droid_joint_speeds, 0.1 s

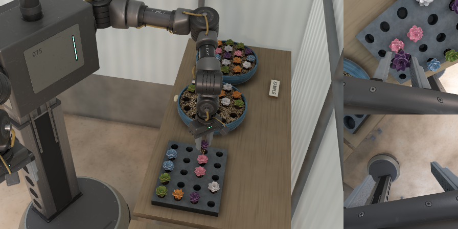R joints -29 142 36 97 -78 43 131, 482 -410 485, 0 0 -100, 0 -100 0, 110. L joints 92 31 -109 88 -71 2 128, 560 261 148, 0 0 -100, -34 -94 0, 35. Torso joints 821. Base. Camera 1128 -640 1289, -45 57 -69, 77 64 2

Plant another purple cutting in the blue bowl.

[-0.01, -0.02, 0.02, 0.04, 0.02, -0.03, 0.05, 0.00, 0.30, 0.60, -0.44, 0.55, 0.32, 0.01, -0.24, 0.69, 0.014, 0.000, 0.000, 0.00]
